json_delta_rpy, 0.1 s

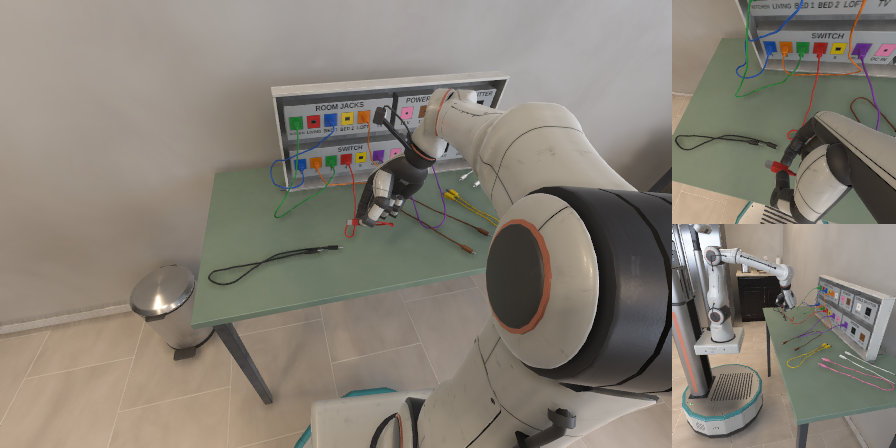R 476 47 125, -50 50 -71, 83 1 -56, 0, tips 25 51 155, 26 79 156, 9 64 89, -14 61 79, -31 59 72. Base. Camera 23 148 583, 71 -7 -70, -10 -100 0

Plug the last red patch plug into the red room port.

{"arm": {"position": {"x": 4.6, "y": 3.1, "z": 5.3}, "rotation": {"roll": 0.3, "pitch": 2.9, "yaw": -2.9}}}
